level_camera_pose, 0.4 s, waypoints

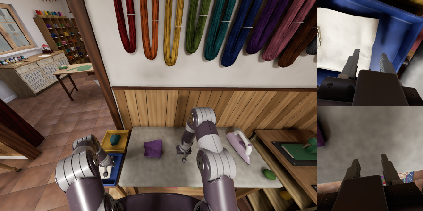R 178 801 384, 0 100 4, 100 0 0, 50. L -389 929 365, -9 98 16, 99 7 12, 48. Base. Camera 1782, 0 63 78, 100 -1 0
R545700346500600504600500500050 L403732341491598516599507512048 B500500500

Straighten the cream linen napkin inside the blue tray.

L401741342493599510599506512048
